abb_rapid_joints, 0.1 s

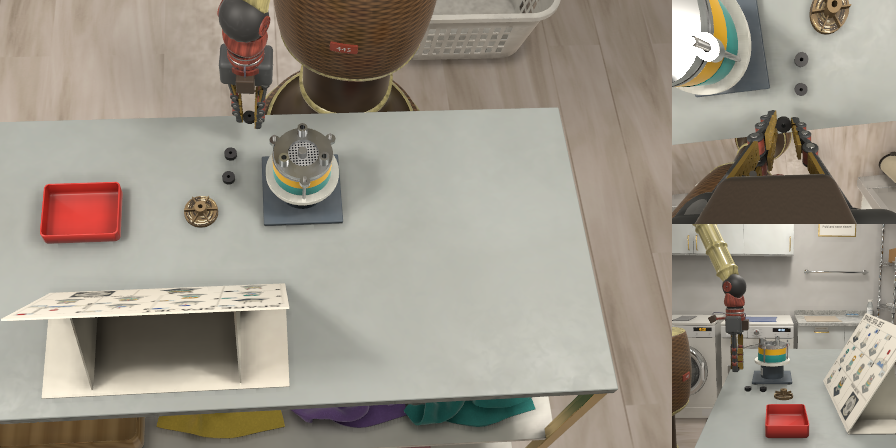R joints 19 6 40 103 0 30 -27, 472 -151 83, 1 0 -100, 14 -99 0, 22. Torso joints 260. Base. Camera 1419 79 1522, -46 -2 -89, -14 99 5
MoveAbsJ [19.0,6.3,40.3,102.9,-0.1,29.8,-26.7], vmax, fine, tool0;
g_MoveTo 22.1;
Set_torso [260.4];
Set_base [0.0,0.0,0.0];

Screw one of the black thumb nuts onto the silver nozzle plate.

MoveAbsJ [17.8,3.4,36.7,102.8,0.3,37.0,-28.8], vmax, fine, tool0;
g_MoveTo 12.5;
